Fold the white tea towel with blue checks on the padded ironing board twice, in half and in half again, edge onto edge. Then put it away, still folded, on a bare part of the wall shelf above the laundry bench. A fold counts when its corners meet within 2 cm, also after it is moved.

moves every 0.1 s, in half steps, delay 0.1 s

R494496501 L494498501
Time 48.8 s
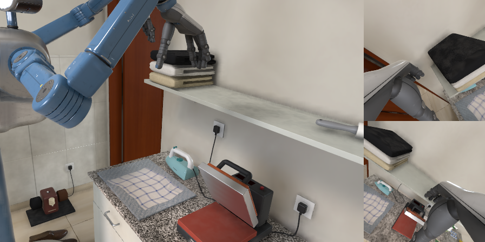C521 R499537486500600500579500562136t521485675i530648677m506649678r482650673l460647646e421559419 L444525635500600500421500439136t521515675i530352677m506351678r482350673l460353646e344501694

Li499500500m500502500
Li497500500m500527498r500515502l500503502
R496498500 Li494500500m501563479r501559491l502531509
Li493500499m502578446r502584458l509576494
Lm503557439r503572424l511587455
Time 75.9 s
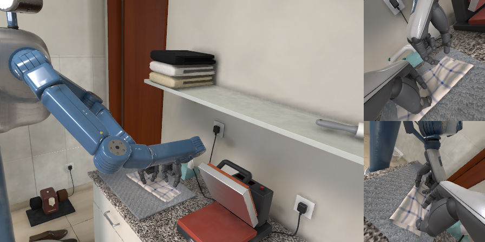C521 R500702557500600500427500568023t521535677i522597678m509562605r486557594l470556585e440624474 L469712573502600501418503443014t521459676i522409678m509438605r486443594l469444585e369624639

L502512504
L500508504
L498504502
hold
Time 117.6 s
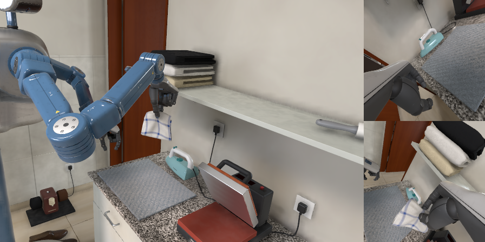C521 R481600543500600501542500591000t520556675i523579677m509564589r486561579l469559572e424588427 L403692630500600500405500468024t521465677i521402678m509438605r486443593l470444584e319601715

R520392470496522500500
R522392470496522500500
R522392472498522500500
R520392472500522500500
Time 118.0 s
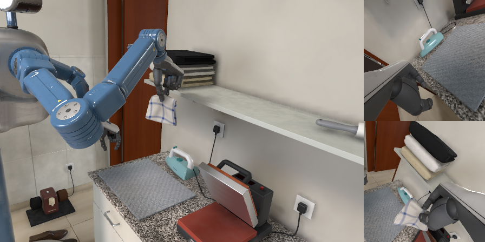C521 R485578537500600500556500583000t520556675i523579677m509564589r486561579l469559572e428577427 L403692630500600500405500468024t521465677i521402678m509438605r486443593l470444584e319601715

R520392472498522500500
R522394472498522500500
R528396480500522498500
R539402491500522498500
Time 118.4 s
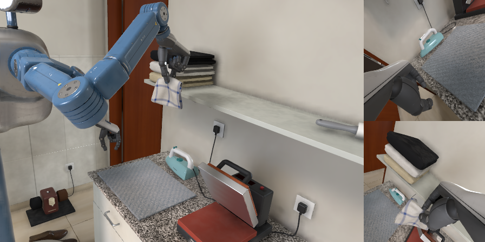C521 R491557531499600500568501573000t520556675i523579677m509564589r486561579l469559572e431562427 L403692630500600500405500468024t521465677i521402678m509438605r486443593l470444584e319601715

R557418511502520496500
R573440528501516494500e506386522
R580470545503510494500e511406529
R579494554505506492500
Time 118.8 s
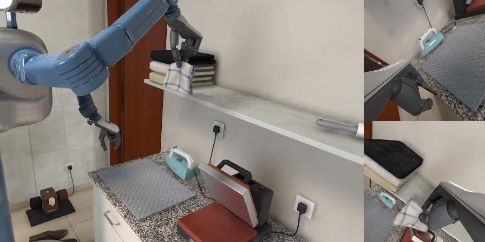C521 R504541534501600501577499564000t520556675i523579677m509564589r486561579l469559572e432538429 L403692630500600500405500468024t521465677i521402678m509438605r486443593l470444584e319601715

R569508550505504492500
R554514540505502492500
R537526531505500492500
R528536526507500491500
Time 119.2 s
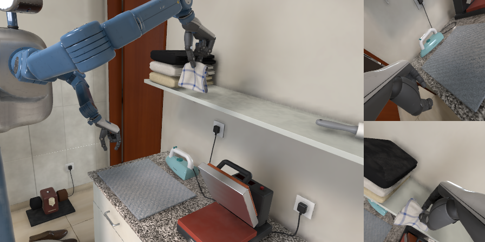C521 R518543545504600503578495562000t520556675i523579677m509564589r486561579l469559572e434524436 L403692630500600500405500468024t521465677i521402678m509438605r486443593l470444584e319601715

R528542524507500491500
R530542526507500491500
R533540529505500492500
R533536531505500492500
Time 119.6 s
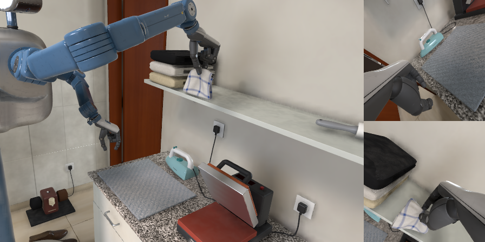C521 R525551550508599507578489562000t520556675i523579677m509564589r486561579l469559572e436524438 L403692630500600500405500468024t521465677i521402678m509438605r486443593l470444584e319601715

R535530533505500494500
R537524533505500494500
R537522533505500492500
R537524531505500492500e522496528
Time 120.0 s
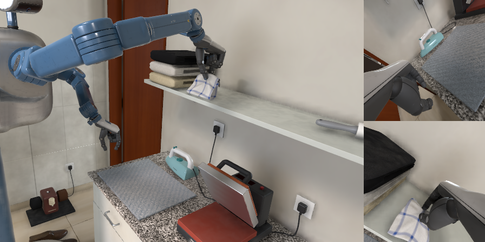C521 R535557558512599510577484562000t520556675i523579677m509564589r486561579l469559572e440520444 L403692630500600500405500468024t521465677i521402678m509438605r486443593l470444584e319601715

R537530531505500492500
R535534529507500491500
R530538526
R526540522505500494500
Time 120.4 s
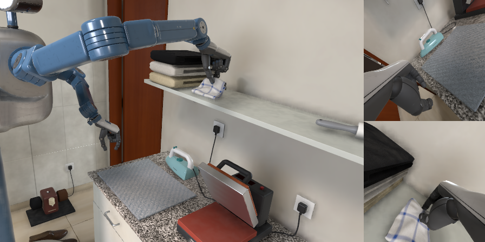C521 R543563564516598513576480561000t520556675i523579677m509564589r486561579l469559572e443519448 L403692630500600500405500468024t521465677i521402678m509438605r486443593l470444584e319601715

R517540517
R507538509
R500528504
R498518500
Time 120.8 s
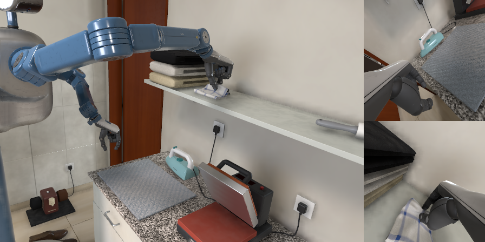C521 R547571568518597514576478561000t520556675i523579677m509564589r486561579l469559572e445520451 L403692630500600500405500468024t521465677i521402678m509438605r486443593l470444584e319601715

hold
hold
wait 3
R494498501
hold
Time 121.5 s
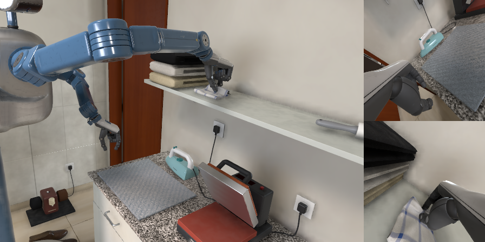C521 R547573568518597515576477561000t520556675i523579677m509564589r486561579l469559572e445521451 L403692630500600500405500468024t521465677i521402678m509438605r486443593l470444584e319601715

R494498501
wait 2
Rt502507498i501492498m500500501r500500501l500500501
R494494501t502501499i501497499m500500503r500497504l501497503
Rt501492501i499506501m500499508r500499507l501499506
R496492500t501494501i499504501m500498509r500498508l501498507
Rt501491502i499509501m500499507r500499506l500499505
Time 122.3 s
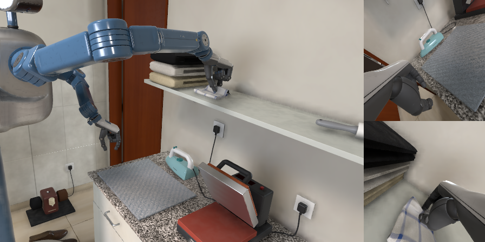C521 R547572568518597515576477561000t521552675i523581677m509563594r486559585l469557577e445521451 L403692630500600500405500468024t521465677i521402678m509438605r486443593l470444584e319601715

R496494500t500496501i499503500r500500503l500499502
R494494501t500495501i499505500m500500503r500500503l500500502
R494490501t500493500i499507500m499500503r500500503l501500502
R494482501m499500503l501500502
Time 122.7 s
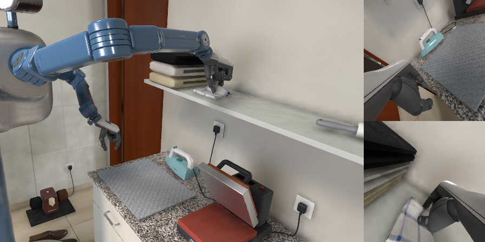C521 R547572568518597515576477561007t521546677i522587678m509562601r486558590l469556581e445520451 L403692630500600500405500468024t521465677i521402678m509438605r486443593l470444584e319601715

R496468500m500500503r500499502l501500502
R496448500m500500503r500499502l500500502
R494436501
R494442502m500499501l500499501
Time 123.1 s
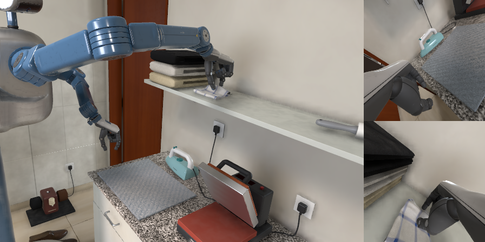C521 R547566568518597515576477561016t521540677i522592678m509562604r486557593l470556583e445519451 L403692630500600500405500468024t521465677i521402678m509438605r486443593l470444584e319601715

R494460501
R496478500
hold
hold
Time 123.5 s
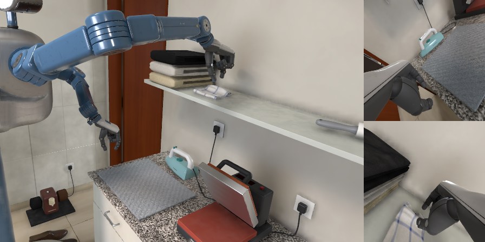C521 R547558568518597515576477561016t521540677i522592678m509562605r486557593l469555584e444515452 L403692630500600500405500468024t521465677i521402678m509438605r486443593l470444584e319601715

hold
R487498491500504498500t500502500i500498500
R476500480500506498500
R467506469502508500500t501507499i501495499m500500498r500500498l501501499 L496498500
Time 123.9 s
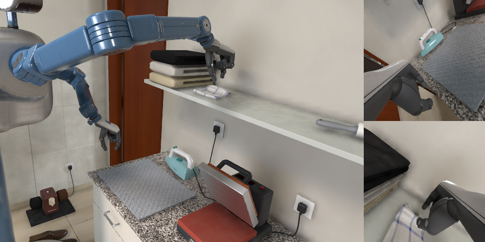C521 R547558567518597514576477560015t521541677i522592678m509562605r486557593l469555584e444516452 L403692630500600500405500468024t521465677i521402678m509438605r486443593l470444584e319601715

R465510463502510500500t500503500i500498500m500500501r499500500l501500500
R465522463500510500500t500505500i500495500r500500501
R469534468498508500500t499506501i500493501
R476542480t500504500e499534484
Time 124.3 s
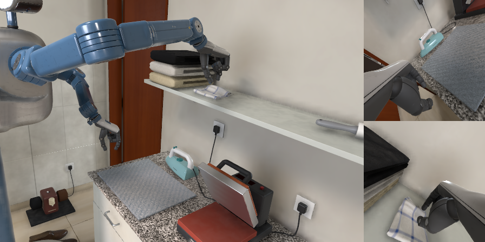C521 R541561560520597514580475555008t522545677i522589678m509561605r486557593l470555584e440522443 L403692630500600500405500468024t521465677i521402678m509438605r486443593l470444584e319601715

R485540491t500505500i501495500
R492532497t500503499i500497499m500500499
R492520499t500507498i501494498m500500497r500500498l500500499
R492510499500502500500t500502500i500498500m499500500r499500500l500500501
